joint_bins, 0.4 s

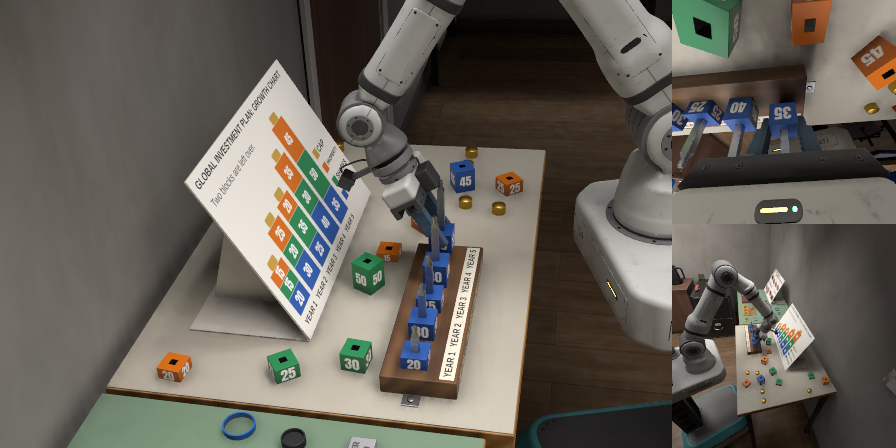R joints 5 28 119 8 63 8, 407 -3 78, -48 16 -86, -31 -95 0, 35. Torso joints 454. Base. Camera 594 1162 861, -2 -84 -54, -99 8 -8

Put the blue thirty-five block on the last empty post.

128 134 129 128 121 126 108 128 128 128 128
